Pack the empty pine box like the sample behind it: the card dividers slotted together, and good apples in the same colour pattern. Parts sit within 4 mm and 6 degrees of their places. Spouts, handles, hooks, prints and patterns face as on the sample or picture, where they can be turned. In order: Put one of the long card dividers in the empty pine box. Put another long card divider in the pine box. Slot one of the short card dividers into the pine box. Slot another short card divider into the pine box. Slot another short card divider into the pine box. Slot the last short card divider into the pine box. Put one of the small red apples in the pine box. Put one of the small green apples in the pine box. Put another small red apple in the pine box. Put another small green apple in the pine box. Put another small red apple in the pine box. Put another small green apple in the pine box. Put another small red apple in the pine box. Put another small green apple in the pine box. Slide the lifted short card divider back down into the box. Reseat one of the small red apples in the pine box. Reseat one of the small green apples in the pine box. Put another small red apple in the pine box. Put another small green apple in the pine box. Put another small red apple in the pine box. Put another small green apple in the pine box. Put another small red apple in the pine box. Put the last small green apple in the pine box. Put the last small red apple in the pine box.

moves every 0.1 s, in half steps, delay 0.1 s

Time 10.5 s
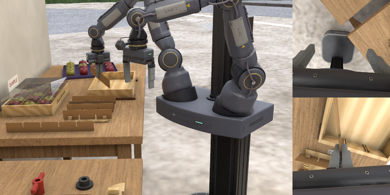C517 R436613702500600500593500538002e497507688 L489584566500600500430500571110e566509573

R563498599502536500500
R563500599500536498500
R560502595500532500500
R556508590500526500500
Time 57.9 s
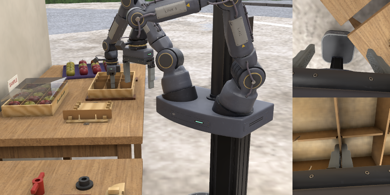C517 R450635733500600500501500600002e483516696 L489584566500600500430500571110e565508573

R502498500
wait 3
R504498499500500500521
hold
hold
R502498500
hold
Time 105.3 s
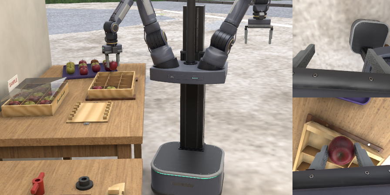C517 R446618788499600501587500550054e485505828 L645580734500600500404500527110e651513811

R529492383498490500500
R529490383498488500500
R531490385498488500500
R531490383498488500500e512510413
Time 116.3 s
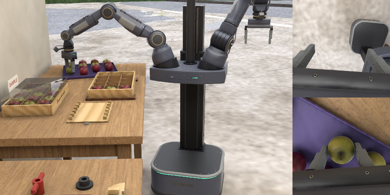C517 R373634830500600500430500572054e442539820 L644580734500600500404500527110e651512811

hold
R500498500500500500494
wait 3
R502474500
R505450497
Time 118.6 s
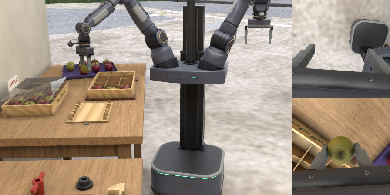C517 R411615762500600500430500572053e466517801 L644580734500600500404500527110e651512811

R557490398
R557492398
R557498402
R553508411
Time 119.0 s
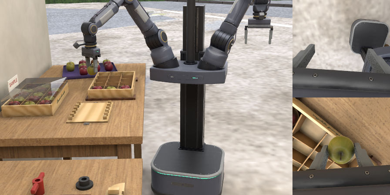C517 R421614743500600500430500572053e468518792 L644580734500600500404500527110e651512811

R542528432
R528546452498500500500
R514552476
R505542493
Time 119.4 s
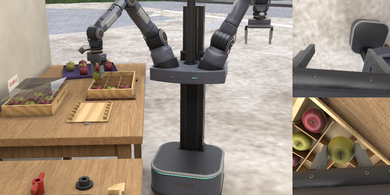C517 R431619725500600500430500572053e470522782 L645580733500600500404500527110e651512811

R500524502
hold
R500500502
hold
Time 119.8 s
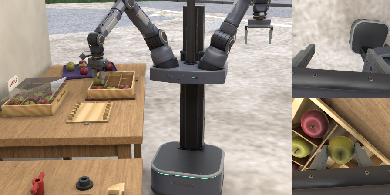C517 R432625724500600500430500572053e469525779 L645580734500600500404500527110e651512811

hold
hold
R499498504
hold
R499498504
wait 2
R500500502
R500506502
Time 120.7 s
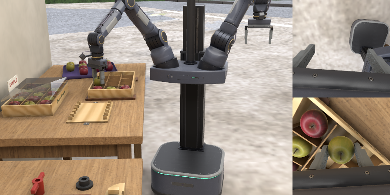C517 R432625724500600500430500572053e469525780 L645580734500600500404500527110e651512811

R500510502
R502512500
R502510500
R502510502
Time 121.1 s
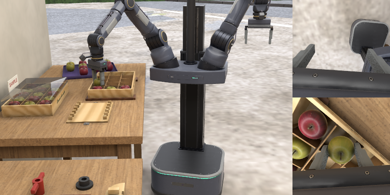C517 R432627724500600500430500572053e468526779 L645580734500600500404500527110e651512811

R500510502
R500510502
R500510500
R502510502
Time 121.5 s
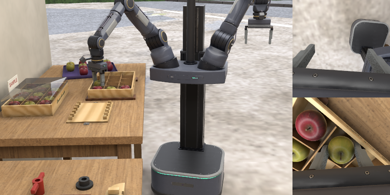C517 R432630724500600500430500572053e468527778 L645580734500600500404500527110e651512811

R502510502
R500510502
R500510500
R500508500500500500510
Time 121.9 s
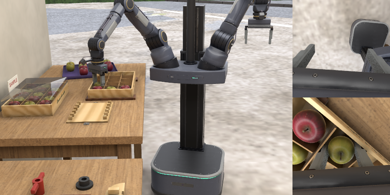C517 R432632724500600500430500572053e467528777 L645580734500600500404500527110e651512811

R502504502500500500503
hold
hold
R500500502
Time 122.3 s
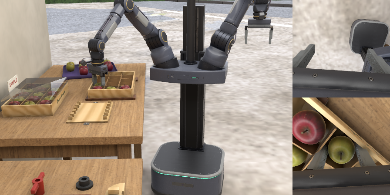C517 R432633724500600500430500572057e467528777 L645580734500600500404500527110e651512811

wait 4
R500476502
R499452504
R496432513
R491432531
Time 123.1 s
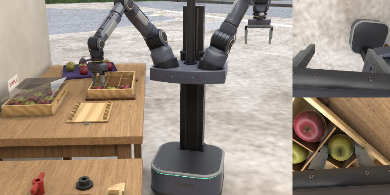C517 R432629724500600500430500572056e468526778 L644580733500600500404500527110e651512811

R476444563500498500500
R465462590500496500512
R460478607500494500500
R460488611500494500500
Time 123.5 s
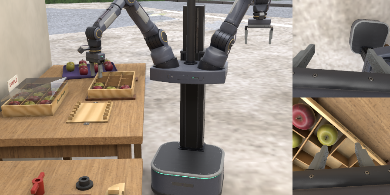C517 R427618735500600500429500571056e469519789 L645580734500600500404500527110e651512811

R460494609500494500500
R460496609502494500500
R460496609502492500500
R459494613500492500500
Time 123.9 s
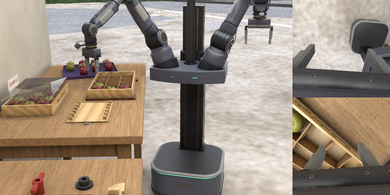C517 R419616757500600500426500567068e468515801 L644580734500600500404500527110e651512811

R460494611500494500500
R460494607500494500500
R460496609500494500500
R460496609500494500500
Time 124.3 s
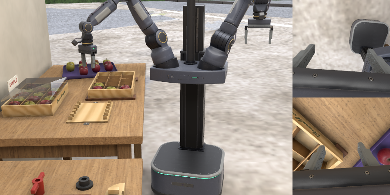C517 R410616779500600500423500564068e468513810 L645580734500600500404500527110e651512811

R460496609502494500500
R461498603502494500500
R464506597500494500500
R468514586500496500500
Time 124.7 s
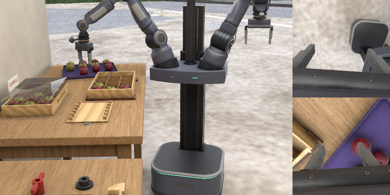C517 R402615801500600500420500560068e466514815 L644580734500600500404500527110e651512811

R478522561
R488524535
R495518515
hold
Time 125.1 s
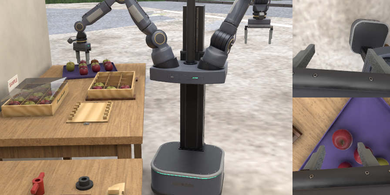C517 R397619814500600500419500559068e462517817 L644580734500600500404500527110e651512811

hold
hold
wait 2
R502498498
hold
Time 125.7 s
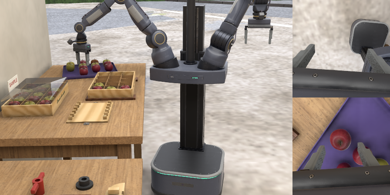C517 R397620815500600500419500559068e461517817 L644580734500600500404500527110e651512811

hold
hold
R502516500
R502534500
R500552500
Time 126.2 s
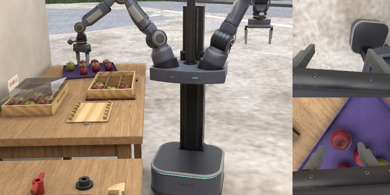C517 R397621815500600500419500559068e461517817 L645580734500600500404500527110e651512811

R500554500
R500546500
R502534500
R502516500
